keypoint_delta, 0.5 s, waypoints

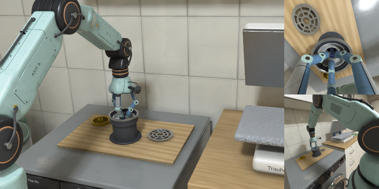R -106 570 1267, -1 100 -1, -97 -1 -22, 19, tips 0 -17 146, 16 9 147, -15 9 147. Base. Camera 681, -2 37 93, 100 7 0

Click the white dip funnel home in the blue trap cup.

R500513500482499496518500504t500512495i485491493m515492493 B499500500
